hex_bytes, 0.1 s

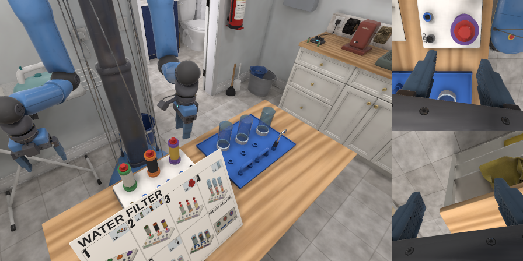R -504 579 435, 0 100 0, 88 0 47, 94. L -41 537 552, -9 99 -12, -45 7 89, 55. Base. Camera 727, 1 70 72, 100 -2 0

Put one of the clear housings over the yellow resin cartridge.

8008008008008008000006C87FA7FD8077BD8323BB800800800
